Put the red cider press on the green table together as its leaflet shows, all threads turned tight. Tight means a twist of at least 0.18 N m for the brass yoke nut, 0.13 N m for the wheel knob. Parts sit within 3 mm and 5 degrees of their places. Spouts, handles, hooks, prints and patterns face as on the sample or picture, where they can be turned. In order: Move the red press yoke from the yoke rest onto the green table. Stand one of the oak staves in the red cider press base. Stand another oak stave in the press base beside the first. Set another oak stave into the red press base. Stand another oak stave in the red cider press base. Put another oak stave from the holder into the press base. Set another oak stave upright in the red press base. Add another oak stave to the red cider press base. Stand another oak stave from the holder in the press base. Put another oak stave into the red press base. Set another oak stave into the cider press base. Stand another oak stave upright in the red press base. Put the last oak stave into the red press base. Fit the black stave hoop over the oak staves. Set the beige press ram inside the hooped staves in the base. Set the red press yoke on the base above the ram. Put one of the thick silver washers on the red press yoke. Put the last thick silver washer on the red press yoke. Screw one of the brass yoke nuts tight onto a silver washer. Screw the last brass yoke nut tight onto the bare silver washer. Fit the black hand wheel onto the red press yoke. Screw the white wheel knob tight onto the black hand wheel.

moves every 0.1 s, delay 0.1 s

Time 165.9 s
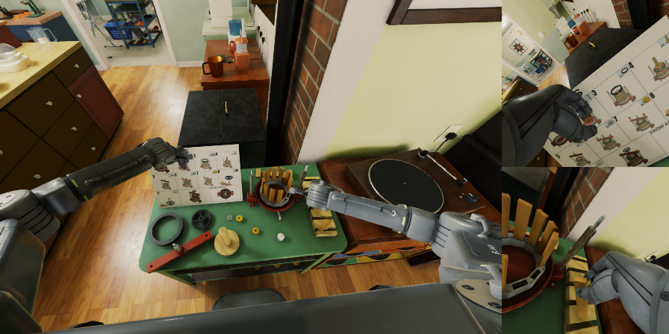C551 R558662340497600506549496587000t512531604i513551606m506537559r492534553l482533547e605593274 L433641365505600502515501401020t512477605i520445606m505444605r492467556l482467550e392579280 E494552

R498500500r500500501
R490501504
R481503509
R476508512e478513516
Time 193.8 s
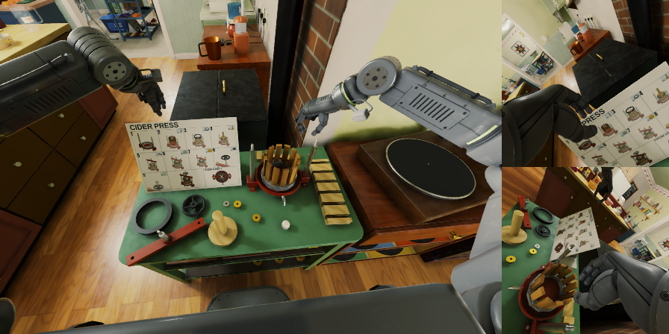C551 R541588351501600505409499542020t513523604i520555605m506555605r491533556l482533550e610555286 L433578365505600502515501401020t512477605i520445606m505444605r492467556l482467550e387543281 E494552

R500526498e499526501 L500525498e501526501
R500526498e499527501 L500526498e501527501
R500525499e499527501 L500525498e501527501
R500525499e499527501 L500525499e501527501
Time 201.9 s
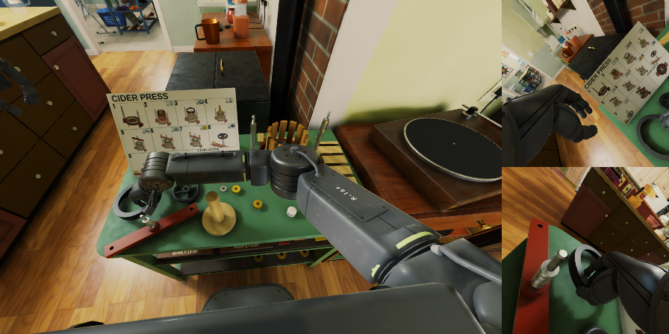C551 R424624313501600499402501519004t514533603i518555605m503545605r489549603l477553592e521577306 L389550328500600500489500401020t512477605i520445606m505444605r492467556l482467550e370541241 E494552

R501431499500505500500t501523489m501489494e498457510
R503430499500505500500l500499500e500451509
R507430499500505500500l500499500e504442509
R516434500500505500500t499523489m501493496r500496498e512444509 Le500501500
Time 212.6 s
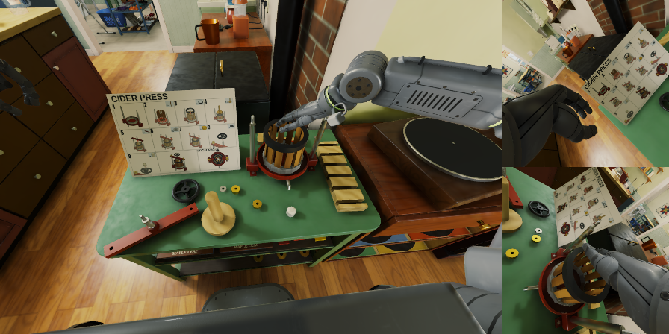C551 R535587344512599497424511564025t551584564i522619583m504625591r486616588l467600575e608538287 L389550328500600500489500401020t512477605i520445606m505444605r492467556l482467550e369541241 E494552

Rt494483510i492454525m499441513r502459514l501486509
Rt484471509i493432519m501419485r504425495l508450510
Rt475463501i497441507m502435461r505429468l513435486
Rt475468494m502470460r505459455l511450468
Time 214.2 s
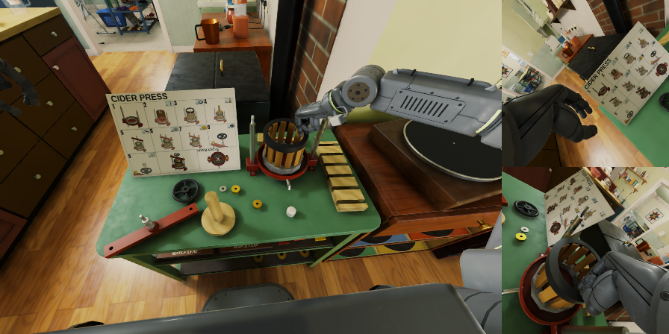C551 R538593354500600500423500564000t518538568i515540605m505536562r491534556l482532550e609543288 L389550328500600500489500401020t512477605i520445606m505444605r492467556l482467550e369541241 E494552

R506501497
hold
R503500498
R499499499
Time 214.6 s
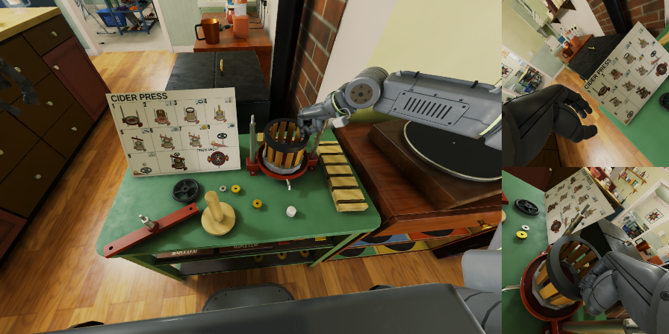C551 R540594354500600500423500564000t518538568i515541605m505536562r491534556l482532550e610543287 L389550328500600500489500401020t512477605i520445606m505444605r492467556l482467550e369541241 E494552

R493499501
R491499502
R493500502
hold
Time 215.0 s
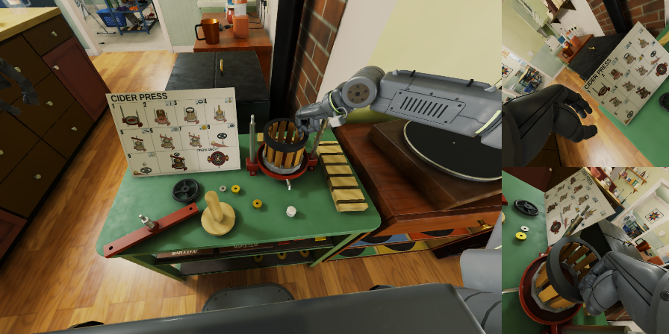C551 R538593354500600500423500564000t518538568i515540605m505536562r491534556l482532550e609543288 L389550328500600500489500401020t512477605i520445606m505444605r492467556l482467550e369541241 E494552

hold
hold
R503499497
R505499495
R506499494
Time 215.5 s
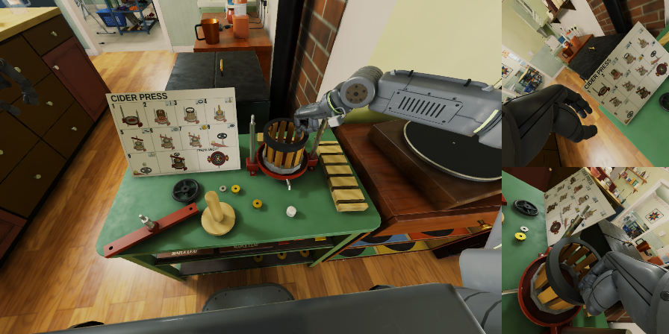C551 R537594354500600500423500564000t518538568i515540605m505536562r491534556l482532550e608543288 L389550328500600500489500401020t512477605i520445606m505444605r492467556l482467550e369541241 E494552

R506499495500500501500
R506500496
R506500497
hold
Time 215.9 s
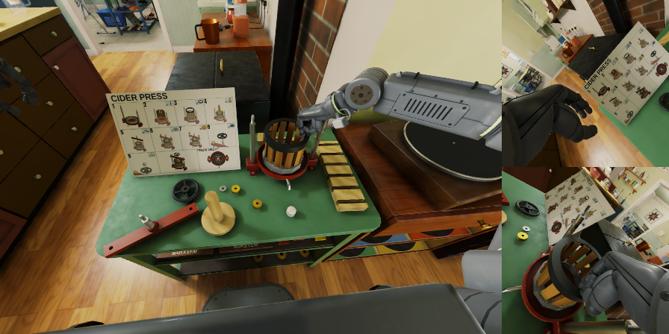C551 R539594353500600500423500564000t518538568i515541605m505536562r491534556l482532550e610543287 L389550328500600500489500401020t512477605i520445606m505444605r492467556l482467550e369541241 E494552

R502499498
R495499501
R490499504
R490499504
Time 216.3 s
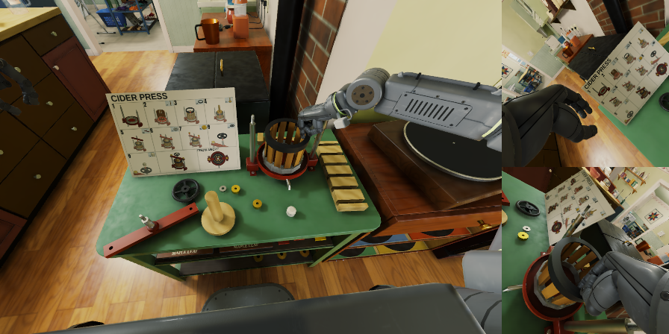C551 R539594353500600500423500564000t518538568i515541605m505536562r491534556l482532550e610544286 L389550328500600500489500401020t512477605i520445606m505444605r492467556l482467550e369541241 E494552

hold
R497499500
hold
hold
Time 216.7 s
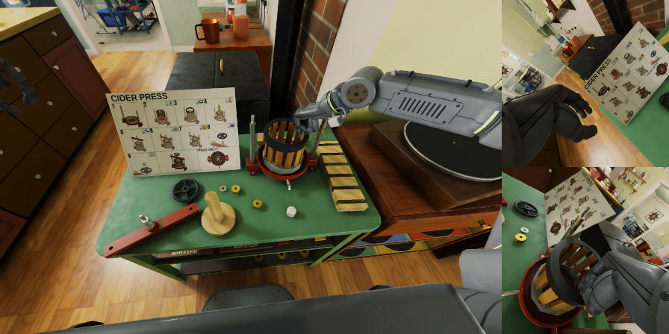C551 R537593354500600500423500564000t518538568i515540605m505536562r491534556l482532550e608543288 L389550328500600500489500401020t512477605i520445606m505444605r492467556l482467550e369541241 E494552

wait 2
R503500497
R506500495
R507500495
R507499495501500499500
R506499496
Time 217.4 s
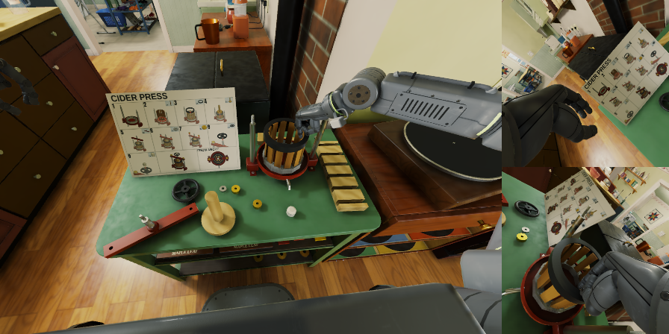C551 R538594353500600500423500564000t518538568i515540605m505536562r491534556l482532550e609544287 L389550328500600500489500401020t512477605i520445606m505444605r492467556l482467550e369541241 E494552

R505500497
R504500497
R501500498
R496499501
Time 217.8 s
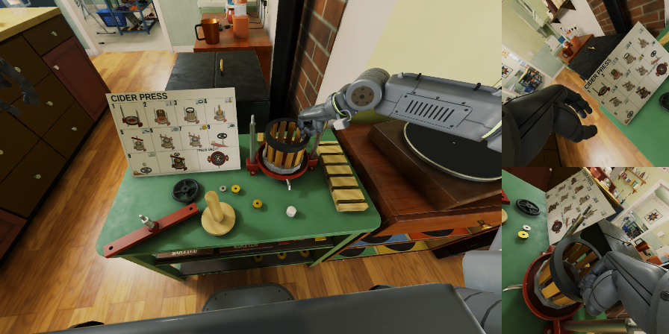C551 R540594352500600501423500564000t518538568i515541605m505536562r491534556l482532550e611544286 L389550328500600500489500401020t512477605i520445606m505444605r492467556l482467550e369541241 E494552

R490499504
R491499505
R494499503500500501500
hold
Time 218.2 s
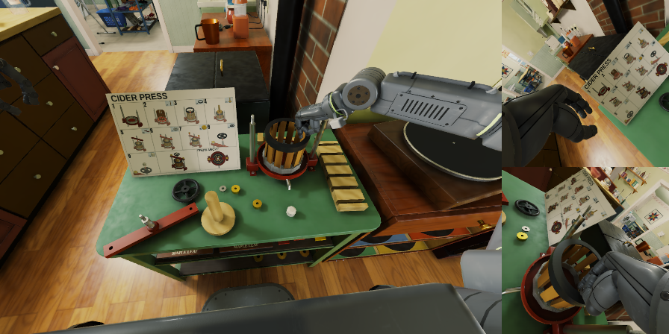C551 R537594354501600501423500564000t518538568i515540605m505536562r491534556l482532550e609543288 L389550328500600500489500401020t512477605i520445606m505444605r492467556l482467550e369541241 E494552

hold
R501500499500500500500
R501500499
R501496499
R500489499
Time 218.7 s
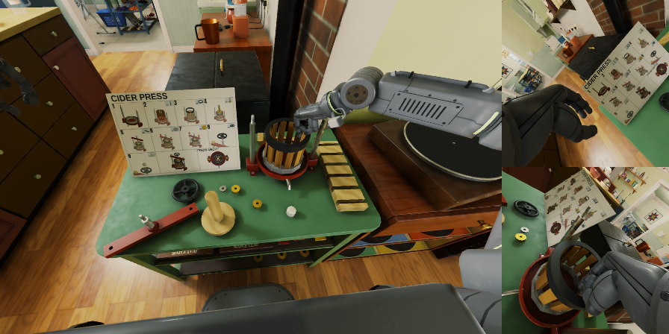C551 R537594354500600500423500564000t518538568i515540605m505536562r491534556l482532550e609543288 L389550328500600500489500401020t512477605i520445606m505444605r492467556l482467550e369541241 E494552

R500483499
R501482499
R501485499
hold
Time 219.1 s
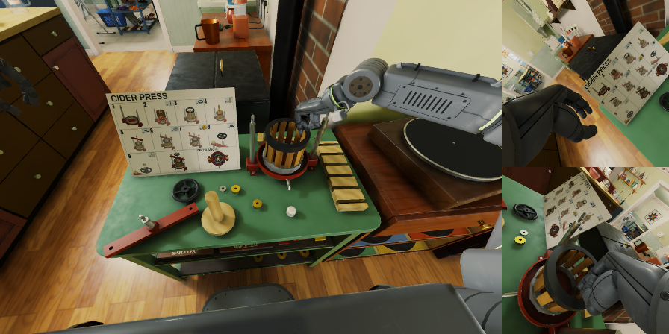C551 R537589354500600500423500564000t518538568i515540605m505536562r491534556l482532550e609542288 L389550328500600500489500401020t512477605i520445606m505444605r492467556l482467550e369541241 E494552

hold
R500498499
hold
hold
hold
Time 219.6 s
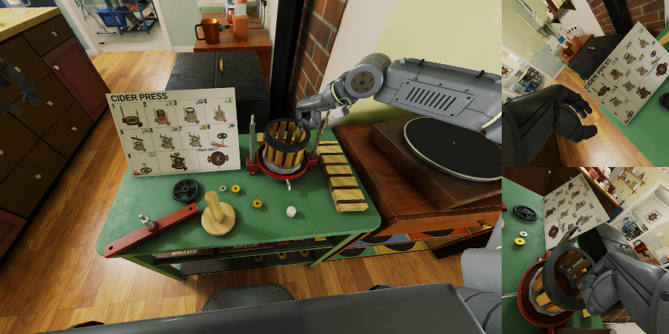C551 R537587354500600500423500564000t518538568i515540605m505536562r491534556l482532550e609542288 L389550328500600500489500401020t512477605i520445606m505444605r492467556l482467550e369541241 E494552

hold
hold
R500500499
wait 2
Rt500500502i499502501m500500501
Rt499498514i499514503m500501509r500499504l500500501
Rt497483532i500531503m499508527r500499520l500498512
Rt496464534i502541500m499532539r498521541l499509532
Rt496456521i503537497m499550532r498552541l495536539
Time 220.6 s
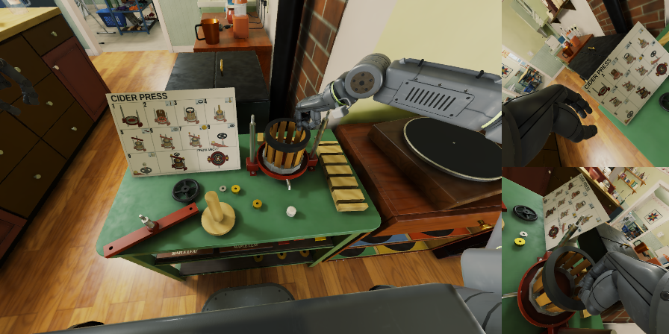C551 R537587354500600500423500564000t517535583i514552607m505537573r491532562l482531553e609542288 L389550328500600500489500401020t512477605i520445606m505444605r492467556l482467550e369541241 E494552

Rt498467506i504524496m500538517r499551525l495555523
Rt499483499i502511497m500523502r500537505l496547504
Rt500493498m500511499r500516498
Rt500497499l500508496
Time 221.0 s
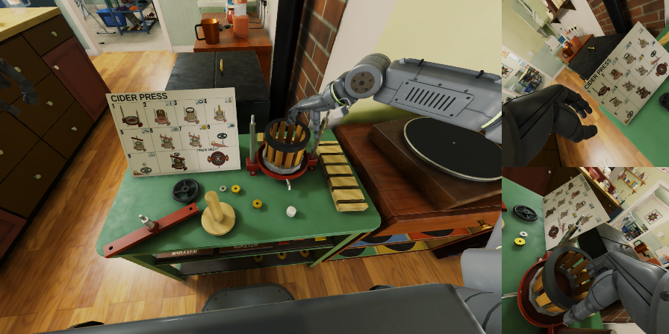C551 R537587354500600500423500564080t513493604i517587605m504583606r490583603l476580590e609542288 L389550328500600500489500401020t512477605i520445606m505444605r492467556l482467550e369541241 E494552

hold
hold
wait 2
R489500489500498500500t500509501i500496500m500495500r500495500l500497502e498496502
R477500480500495500500t500515501i500490500m500489500r500489500l500492504e495494505
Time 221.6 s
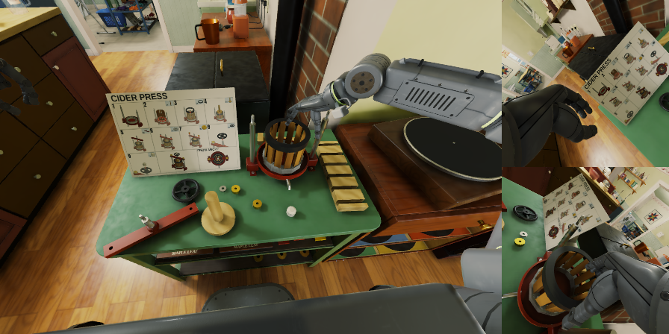C551 R537587354500600500423500564081t513489603i517587605m504590605r489590602l476587586e609542288 L389550328500600500489500401020t512477605i520445606m505444605r492467556l482467550e369541241 E494552

R464500470500492500500t500515501i500489500m500487500r500488500l500491504e492493508
R457500465500490500500t500512500m500487500r500488500l501491504e489494511
R453500461500489500500t500506500i500492499m500490500r500494500l501492502e486494514
R453500460500488500500t500504500i500495500m500495500r500495500l500493501e483493516
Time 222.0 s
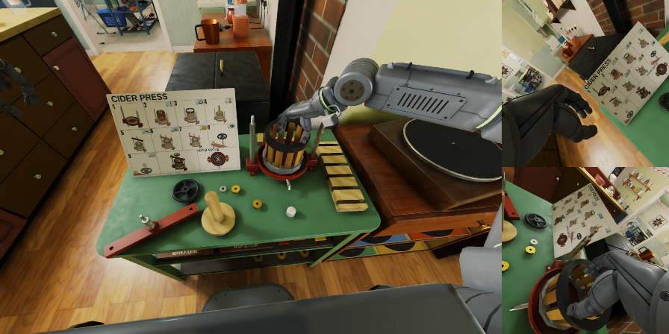C551 R527588346500600501419500558058t513505604i517575605m504576605r489577602l477578590e607540290 L389550328500600500489500401020t512477605i520445606m505444605r492467556l482467550e369541241 E494552

R452500460500488501500t500503500i500499500m499500500r500495500e480494518
R452500460499488501500t500508500i500499500m500499500r500496500e476493520
R452500460499489501500t499500500i500498500m500498500r500498500e473492521
R452500460499489500500t500505500i500496500
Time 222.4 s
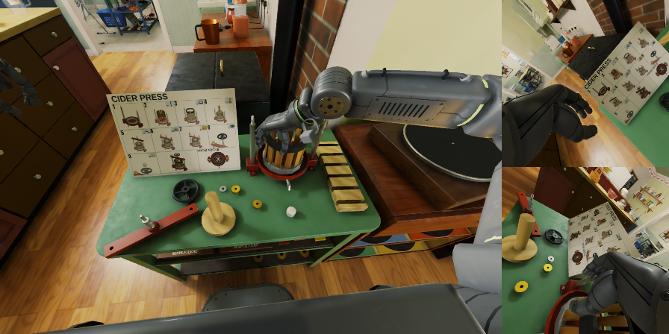C551 R511588334500600501412500547048t513511604i517572605m503572605r490571602l477571591e601538296 L389551328500600500489500401020t512477605i520445606m505444605r492467556l482467550e369541241 E494552

R452500460500489500500t500496500i500499500
R452500459500488501500
R452501459500488501500
R453502460500488501500e457493520
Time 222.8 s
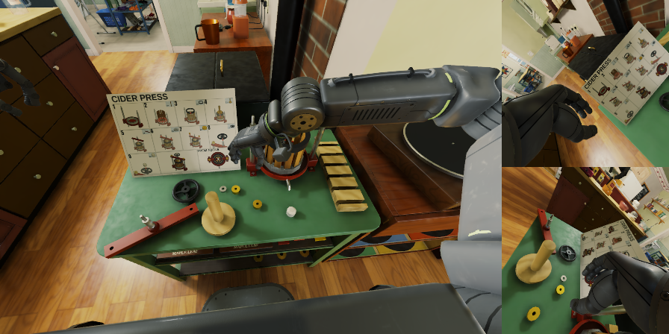C551 R494588321501600500407500535046t513511605i517569605m503570605r490570602l477571591e590535303 L389551328500600500489500401020t512477605i520445606m505444605r492467556l482467550e369541241 E494552

R456505462500489501500
R460508466500490501500
R470512473500492501500
R480514482499494501500
